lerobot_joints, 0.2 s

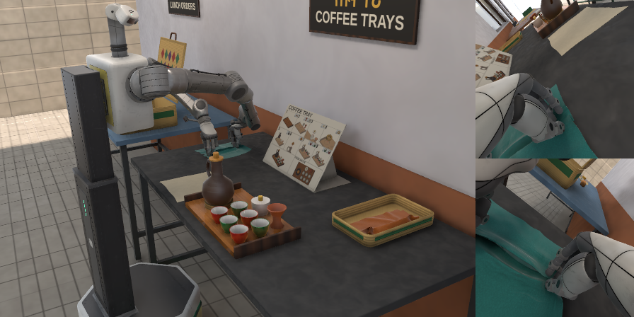R joints 84 8 -131 49 9 27 87, 664 136 17, 1 0 -100, 9 100 0, 3, tips 17 40 134, 26 60 136, 7 59 135, -11 43 71. L joints 63 55 -101 93 -54 29 100, 497 137 17, 0 0 -100, 9 100 0, 9, tips 17 -39 134, 26 -69 136, 7 -60 136, -11 -44 72. Torso joints 784. Base. Camera -568 -1825 828, 50 79 -36, 84 -55 -4
{"right_j1.pos": 83.9, "right_j2.pos": 8.4, "right_j3.pos": -130.8, "right_j4.pos": 48.7, "right_j5.pos": 9.0, "right_j6.pos": 27.4, "right_j7.pos": 86.9, "right_grip.pos": 3, "right_thumb_x.pos": 16.8, "right_thumb_y.pos": 40.2, "right_thumb_z.pos": 134.4, "right_index_x.pos": 26.0, "right_index_y.pos": 60.3, "right_index_z.pos": 135.9, "right_middle_x.pos": 6.6, "right_middle_y.pos": 58.5, "right_middle_z.pos": 135.5, "right_ring_x.pos": -10.8, "right_ring_y.pos": 43.2, "right_ring_z.pos": 71.5, "left_j1.pos": 63.0, "left_j2.pos": 55.3, "left_j3.pos": -100.6, "left_j4.pos": 92.7, "left_j5.pos": -53.7, "left_j6.pos": 29.0, "left_j7.pos": 100.4, "left_grip.pos": 9, "left_thumb_x.pos": 16.6, "left_thumb_y.pos": -38.6, "left_thumb_z.pos": 134.3, "left_index_x.pos": 25.9, "left_index_y.pos": -68.6, "left_index_z.pos": 136.3, "left_middle_x.pos": 6.8, "left_middle_y.pos": -60.0, "left_middle_z.pos": 136.0, "left_ring_x.pos": -10.7, "left_ring_y.pos": -43.5, "left_ring_z.pos": 71.7, "t1.pos": 783.7, "forward.pos": 0.0, "left.pos": 0.0, "turn_left.pos": 0.0}

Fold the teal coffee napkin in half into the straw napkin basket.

{"right_j1.pos": 83.8, "right_j2.pos": 8.3, "right_j3.pos": -131.0, "right_j4.pos": 48.5, "right_j5.pos": 9.0, "right_j6.pos": 27.4, "right_j7.pos": 86.9, "right_grip.pos": 0, "right_thumb_x.pos": 17.8, "right_thumb_y.pos": 45.0, "right_thumb_z.pos": 134.5, "right_index_x.pos": 25.9, "right_index_y.pos": 54.5, "right_index_z.pos": 135.8, "right_middle_x.pos": 6.6, "right_middle_y.pos": 53.7, "right_middle_z.pos": 135.5, "right_ring_x.pos": -10.8, "right_ring_y.pos": 43.3, "right_ring_z.pos": 71.9, "left_j1.pos": 63.1, "left_j2.pos": 55.2, "left_j3.pos": -100.9, "left_j4.pos": 92.4, "left_j5.pos": -53.9, "left_j6.pos": 29.1, "left_j7.pos": 100.6, "left_grip.pos": 2, "left_thumb_x.pos": 17.6, "left_thumb_y.pos": -42.5, "left_thumb_z.pos": 134.3, "left_index_x.pos": 25.7, "left_index_y.pos": -65.6, "left_index_z.pos": 135.6, "left_middle_x.pos": 6.8, "left_middle_y.pos": -54.1, "left_middle_z.pos": 134.9, "left_ring_x.pos": -10.6, "left_ring_y.pos": -43.5, "left_ring_z.pos": 71.8, "t1.pos": 783.5, "forward.pos": 0.0, "left.pos": -0.1, "turn_left.pos": 0.0}
